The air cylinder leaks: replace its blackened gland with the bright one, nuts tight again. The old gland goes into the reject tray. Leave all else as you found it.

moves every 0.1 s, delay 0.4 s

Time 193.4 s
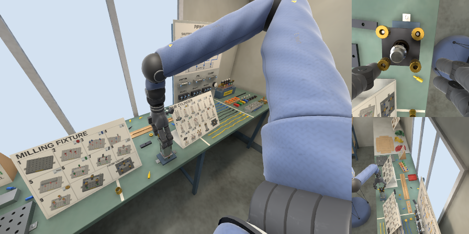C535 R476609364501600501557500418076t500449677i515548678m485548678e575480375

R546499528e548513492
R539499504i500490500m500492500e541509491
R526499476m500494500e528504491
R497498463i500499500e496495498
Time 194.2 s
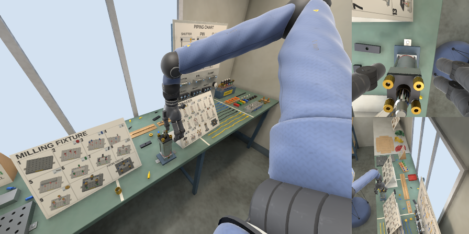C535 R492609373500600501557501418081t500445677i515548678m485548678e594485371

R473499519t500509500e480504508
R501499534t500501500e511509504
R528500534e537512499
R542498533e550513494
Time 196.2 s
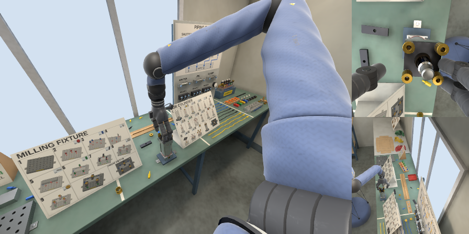C535 R483609378500600499557499418082t500451677i515557678m485554678e585483375

Rm500487500
R500498496m500484500
R510498483m500483500
R516498469m500483499
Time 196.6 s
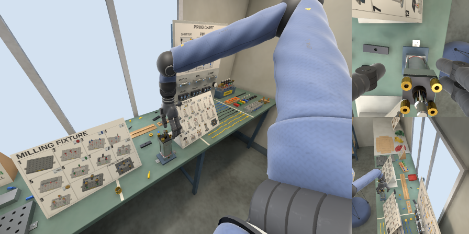C535 R490609383500600499558500418080t500450676i515548678m485558678e591485373

R498498463m500492499e498496498
R471498464m500503500e468488505
R453499464m500507501e450487509
R453500468t500511500m500507501e451490509
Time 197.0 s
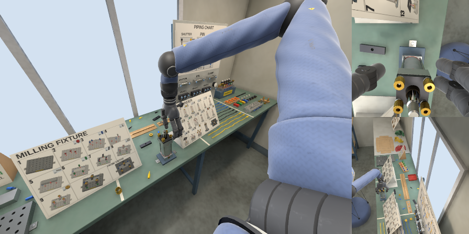C535 R494609376500600500558500418073t500450676i515548678m485542678e596486371

R460499494t500505500m500504500e464497508
R473499519t500509500e480504508
R501498533t500501500e511510504
R528499533
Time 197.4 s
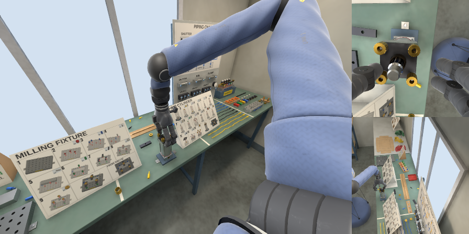C535 R479609364501600501557500418081t500444676i515548678m485546678e578479373

R542499533t500499500e554529503
R544499528m500492500e552530501
R538499504i500490499m500494500e543518495
R526499476e527505492
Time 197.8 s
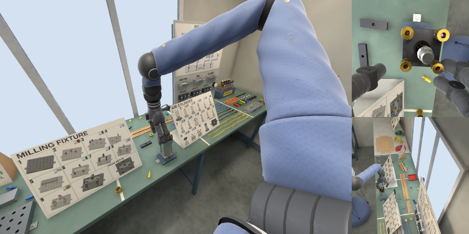C535 R479609374500600499557499418080t500451676i515551678m485556678e580482375

R498498463i500499500e497496499
R470498464m500499500e467489507
R454499464e450487511
R454499468t500510500e450490509
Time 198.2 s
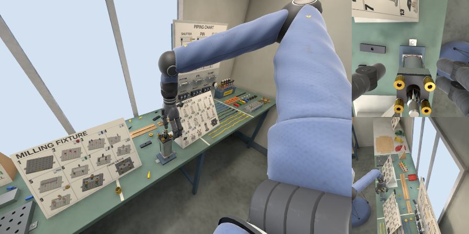C535 R494609376499600500557500418075t500451676i515548678m485549678e597490373

R460499494t500505500e463497508
R472499519t500509500e480503507
R500498533t500502500e511509503
R529499533t500499500e538513498
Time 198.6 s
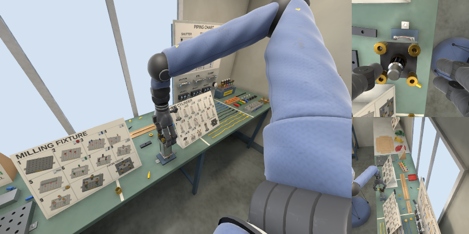C535 R479609364501600501557500418082t500443677i515548678m485548678e579484376

R543499533t500499500i500492500e550514494
R545499528e548513492
R537499504i500490500m500494500e540510491
R525499476i500496500e527504492
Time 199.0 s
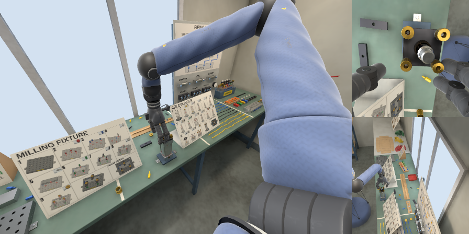C535 R479609374500600499557499418080t500451677i515551678m485556678e581486377

R498498463i500499500e497495499
R471497464m500499500e468489506
R454499464i500501500e451488510
R454499468t500510500m500501500e451490509
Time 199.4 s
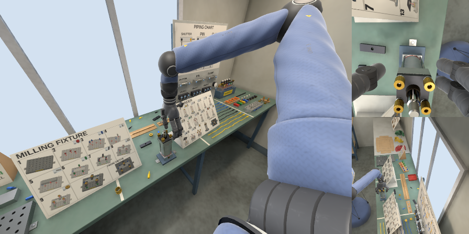C535 R493610376499600500557500418075t500451677i515548678m485548678e597489373

R460499494t500506500e463496508
R473499520t500509500e479503508
R501499534t500502500e511510504
R529499533t500499500e538513498
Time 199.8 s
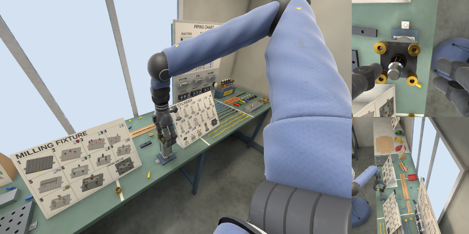C535 R479609364501600501557500418082t500444677i515548678m485548678e579483376

R542499532i500491500e550514494
R544499527i500496500m500491500e548513492
R537499504e540509491
R526499476e528504491
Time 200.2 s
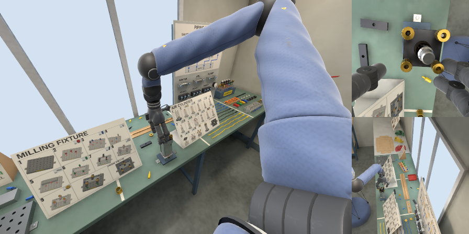C535 R479609374500600499557499418080t500451677i515551678m485556678e581485377

R498498463e497496498
R470498464i500500499m500499500e467490507
R454499464e451487511
R454499469t500510500i500501500e451489509
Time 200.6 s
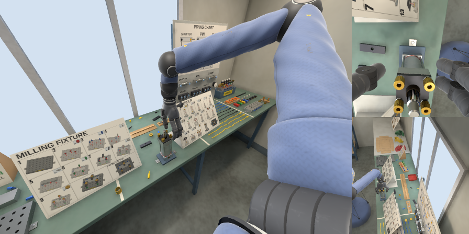C535 R494610376499600500557500418076t500450677i515548678m485549678e597489373

R461499494t500506500e464497508
R473499519t500509500e480504507
R501499534t500502500e511509503
R528499534t500499500e537512498
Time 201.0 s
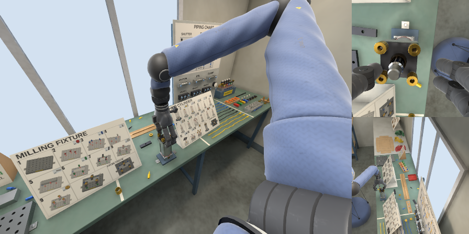C535 R479609364501600501557500418082t500444677i515548678m485548678e579483375

R542498532i500492500e550514495
R545499527e548514493
R537499504i500490500e540510491
R526499476e527504491
